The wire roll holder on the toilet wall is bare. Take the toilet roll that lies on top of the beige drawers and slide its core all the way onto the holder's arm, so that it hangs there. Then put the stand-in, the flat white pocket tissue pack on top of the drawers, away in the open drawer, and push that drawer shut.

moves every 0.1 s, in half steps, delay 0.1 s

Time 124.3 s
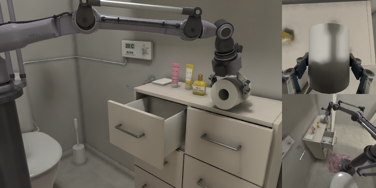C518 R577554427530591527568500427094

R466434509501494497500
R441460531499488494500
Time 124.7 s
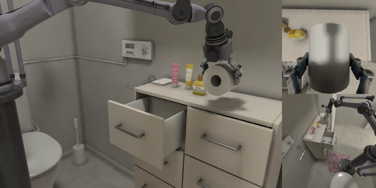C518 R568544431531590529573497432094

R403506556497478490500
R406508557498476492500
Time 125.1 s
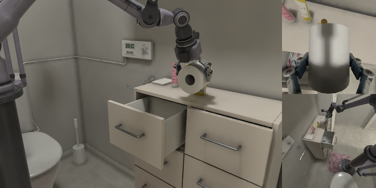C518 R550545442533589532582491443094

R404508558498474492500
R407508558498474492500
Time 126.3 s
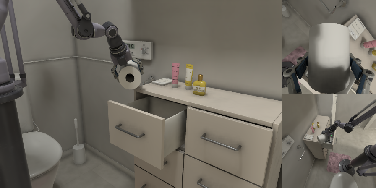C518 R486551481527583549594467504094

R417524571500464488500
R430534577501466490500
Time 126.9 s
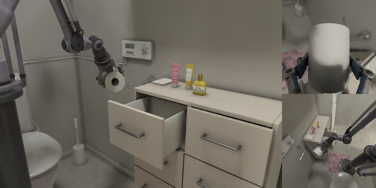C518 R465563507519579558582455536094

R490566588502478492500
R496568586502478492500
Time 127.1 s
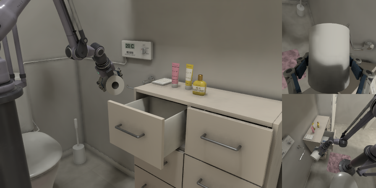C518 R464570516516579560577452542094

R498566583502480492500
R499564580503482493500
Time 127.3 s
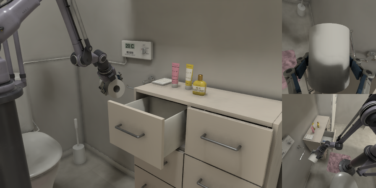C518 R463577526514578562572449548094

R500556570501484495500
R499540549501488495500
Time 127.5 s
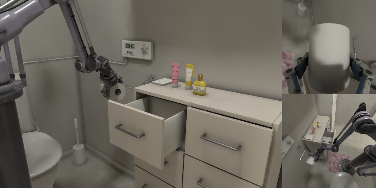C518 R463584534511577563567447552094

R499526533501492497500
R500512516
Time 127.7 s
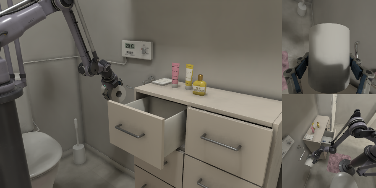C518 R463588539510576564564446555094

hold
hold
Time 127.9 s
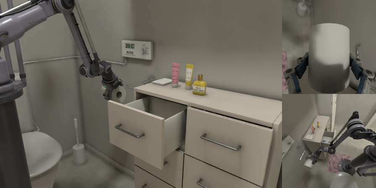C518 R463589540510577564563446555094

hold
hold
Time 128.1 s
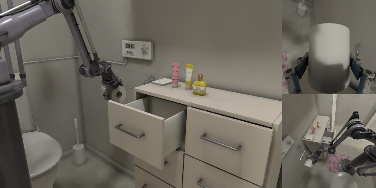C518 R463589540510577564563446555094

R493498520502498496500
R487498545506496494500
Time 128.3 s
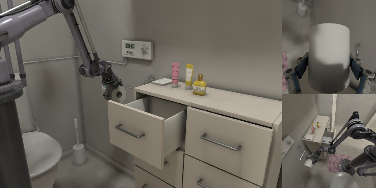C518 R463589540510576564563446555094

R479498571508494493500
R478496583507492491500
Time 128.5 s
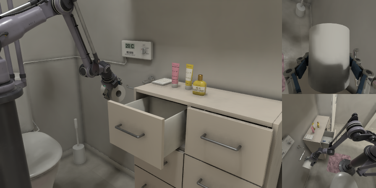C518 R462589546510575566561443555094

R476496592508490490500
R481496593509490492500
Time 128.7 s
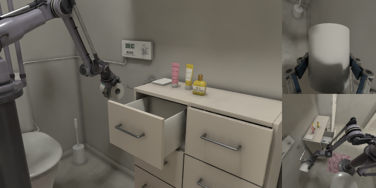C518 R459589556511573568557440556094

R501496591508494493500
R523494582506496494500
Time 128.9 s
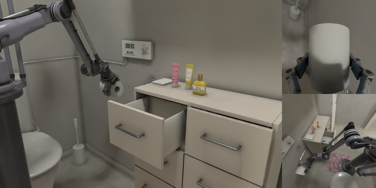C518 R458589566510570570553436556094

R540494562
R545496540
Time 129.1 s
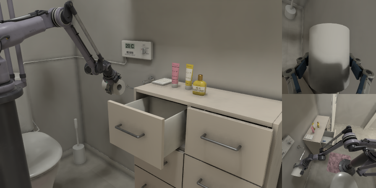C518 R460588573511569571552435556094

R543496516
R535498496
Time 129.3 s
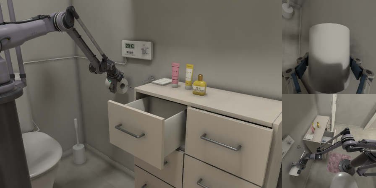C518 R465588578511569572551435556094

R529498482
R529500478
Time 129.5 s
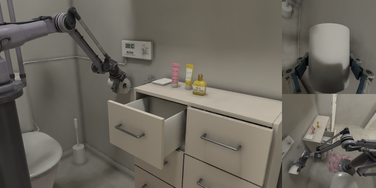C518 R469588577511569572551434555094

R528500474
R530500473
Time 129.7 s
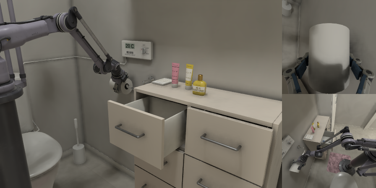C518 R471588575511569572551434555094

R534500468
R536500467
